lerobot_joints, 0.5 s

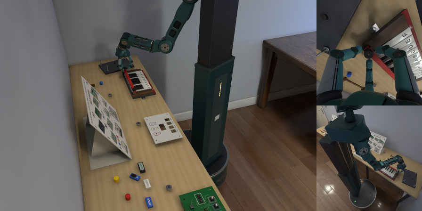R joints -34 19 83 -25 -71 -140, 486 220 68, -1 -1 -100, -100 8 0, 38, tips 0 -29 153, 23 13 153, -23 13 152. Torso joints 756. Base. Camera -978 1177 954, 62 -53 -58, -67 -74 -3
{"j1.pos": -33.9, "j2.pos": 18.8, "j3.pos": 83.3, "j4.pos": -25.0, "j5.pos": -71.0, "j6.pos": -140.3, "grip.pos": 26, "thumb_x.pos": 0.0, "thumb_y.pos": -29.0, "thumb_z.pos": 153.1, "index_x.pos": 23.3, "index_y.pos": 13.5, "index_z.pos": 152.7, "middle_x.pos": -22.7, "middle_y.pos": 13.1, "middle_z.pos": 152.2, "t1.pos": 756.0, "forward.pos": 0.0, "left.pos": 0.0, "turn_left.pos": 0.0}

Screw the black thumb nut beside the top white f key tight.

{"j1.pos": -31.9, "j2.pos": 17.1, "j3.pos": 85.8, "j4.pos": -16.1, "j5.pos": -66.3, "j6.pos": -155.6, "grip.pos": 25, "thumb_x.pos": 0.0, "thumb_y.pos": -26.2, "thumb_z.pos": 152.9, "index_x.pos": 23.3, "index_y.pos": 13.8, "index_z.pos": 152.2, "middle_x.pos": -22.7, "middle_y.pos": 13.0, "middle_z.pos": 152.2, "t1.pos": 755.9, "forward.pos": -0.3, "left.pos": 0.0, "turn_left.pos": 0.0}
